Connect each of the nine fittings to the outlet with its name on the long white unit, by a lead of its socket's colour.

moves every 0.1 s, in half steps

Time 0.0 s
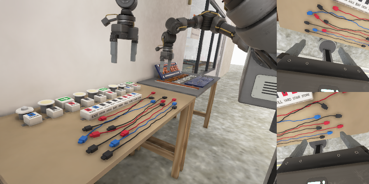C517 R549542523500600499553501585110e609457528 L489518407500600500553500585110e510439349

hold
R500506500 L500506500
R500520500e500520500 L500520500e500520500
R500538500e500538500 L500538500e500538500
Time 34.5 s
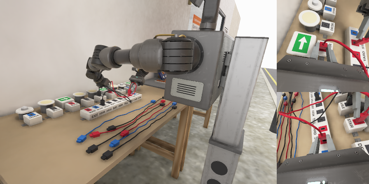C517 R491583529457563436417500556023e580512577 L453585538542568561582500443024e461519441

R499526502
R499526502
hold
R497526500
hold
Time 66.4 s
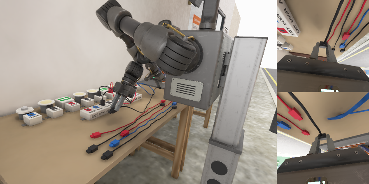C517 R547577551539586533432503573023e547473552 L477576430463586464572502431024e469472441

R441424507468494528500 L494424549532496472500
R439428505468494528500 L497428549532496472500
R435432507469494529500 L494432552534496473500
R428442510469496529500e578494537 L492442558534496473500
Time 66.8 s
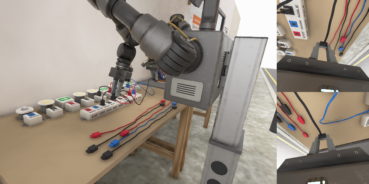C517 R537564552523596517428505569023e567461559 L476564438479596482575503433024e461456416

R423454510469496526500e559512535 L490452564531496474500
R419466512468496528500 L491462569532496472500
R413474513468494528500e526534528 L490472574532496472500
R406482512469494529500e510546529 L490482577532496472500
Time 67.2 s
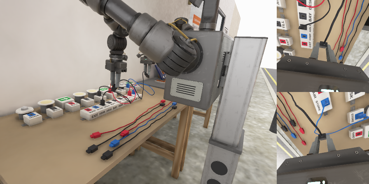C517 R519555554502600493424506565023e576464565 L474555453500600505577503437024e454457399

R402490511469494529500e495548522 L488490582534496473500
R399498514469496529500e484540513 L487496584534496473500
R399500514469496526500e475542508 L487498584534496473500
R398498513469496529500e467546507 L487498584531496474500
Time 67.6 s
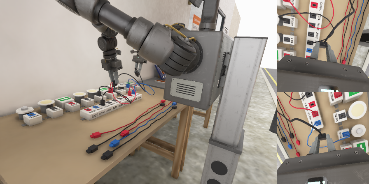C517 R499554557484595472421505562023e573473568 L472554470517595527579503439024e447466393

R396498512469494529500 L487498584532496472500
R398496513469494529500 L488496585534496473500
R398500513469496529500 L488498582534496473500
R403520512470496528500 L488518580531496474500
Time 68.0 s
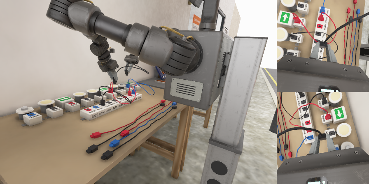C517 R482554560470584455419502558023e564483567 L469553485531584545581502441024e442478392

R414546511473496524500 L490544571529496477500e480584515
R444580506482498516500 L494580549520496485500
R473602502491500508500 L500600523
R494598498 L503598505
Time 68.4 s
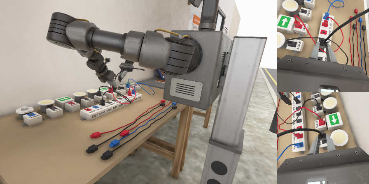C517 R469570562462573443418500557023e554499565 L467569495539573556582500443024e438495395

R500572497500500500500 L506574499500500500500
R501538498 L504540498
hold
R501502498
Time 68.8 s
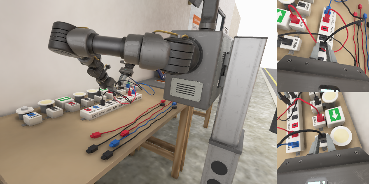C517 R469577562462573444417500556023e552505565 L468576495539573556582500443024e438502396

L501500498
hold
hold
hold
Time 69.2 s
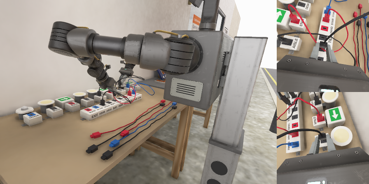C517 R470577562462573444417500556023e552506565 L468576495539573556582500443024e438502396

hold
hold
hold
hold
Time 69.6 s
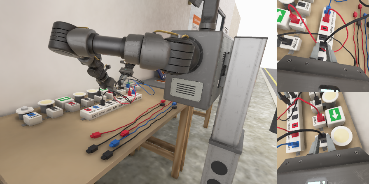C517 R470577562462573444417500556023e552505565 L468576495539573556582500443024e438502396

hold
hold
R501504498 L513498510
R501510498499500502500 L522500517
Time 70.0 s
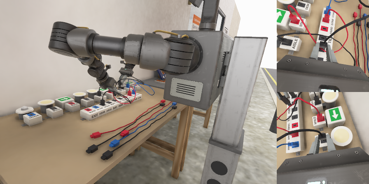C517 R470577561462573444417500556023e552506565 L469576496539573556582500443024e438502397

R501520498 L523514519
R500526500 L514530511e503516518
R498524499 L500536500
R498518499 L489530491501500498500
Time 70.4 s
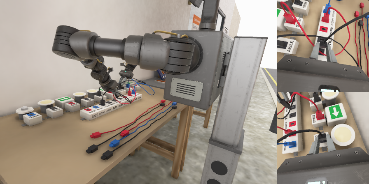C517 R470582561461572443417500556023e552509564 L471581498539573556582500443024e439504400

L484518482
R501502498 L484506482
L489498488
hold
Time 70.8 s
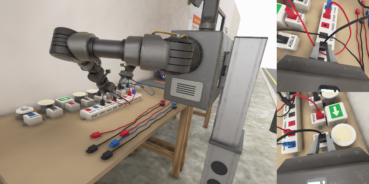C517 R470583561461573443417500556023e552510564 L468583495539572557582500443024e438506397

hold
L500500500
hold
hold
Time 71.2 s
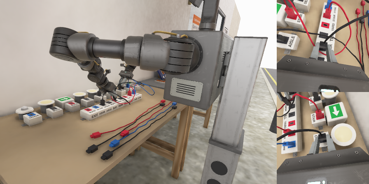C517 R470583561461573443417500556023e552510564 L468583495539573556582500443024e438506397

hold
hold
hold
hold
R500506500500498500500 L498506499
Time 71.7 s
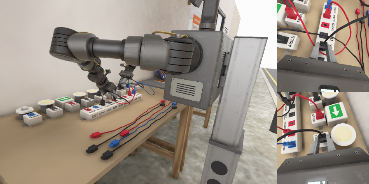C517 R470583561461573443417500556023e552510564 L468583495539573556582500443024e438506397

R500514500 L498512499499500502500
R500522500 L498520499
R500524500 L500522500
R500520500 L500520500
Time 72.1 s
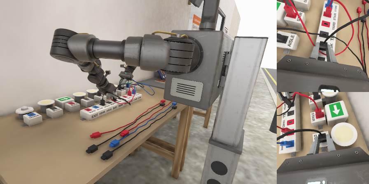C517 R470585561461572443417499556023e550512563 L468585495539573557582500443024e438508398

L500518500
hold
R500514500
hold
R500520500 L500520500
R500530500 L500532500
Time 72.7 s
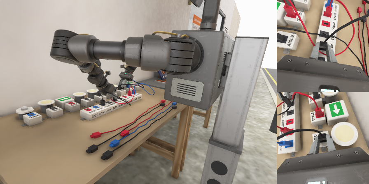C517 R470586561461572443417499556023e550512563 L468585495539572557582501443024e438508398

R500534500 L500536500494500501500
R500534500502500494500
hold
L500526500
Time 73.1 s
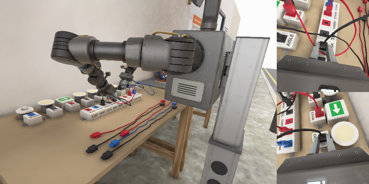C517 R470587561460572443417499556023e550514563 L468587495539572558582501443024e438509398

hold
hold
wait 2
R500512500501500496500 L500512500
R500500500 L500500500496502502500
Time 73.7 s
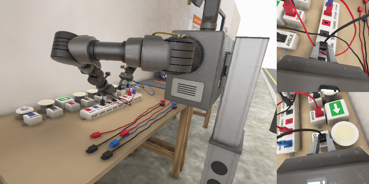C517 R470587561461572442417499556023e550514563 L468587495539572557582501443024e438509398

R500498500 L500498500497502500500
hold
hold
hold
hold
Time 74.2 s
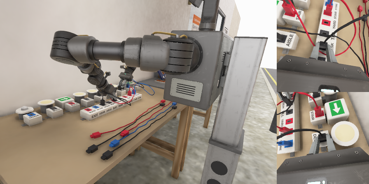C517 R469587561462573443417500556023e550512563 L468587495539573556582500443024e438509398

R500498500500500500511 L500498500500500500511
hold
hold
hold
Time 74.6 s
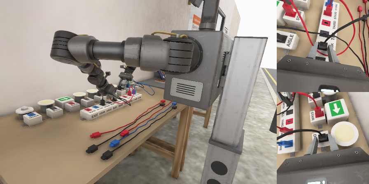C517 R469586561462573443417500556034e550512563 L468586495539573557582500443035e438509398

hold
hold
R503492502 L498494496e498488499
R508478509 L495478491
R513458516 L490458484499500502500
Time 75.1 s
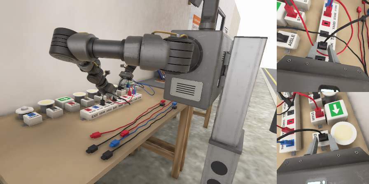C517 R470584563462573443417500556034e551511564 L467584494539573556582500443035e438506397

R516444518503500500500 L489444478496500502500
R519432515509500495500 L493432477491500505500
R521424509517500488500 L500424477483500512500
R522420502524500483500 L509420479476500517500e521398522
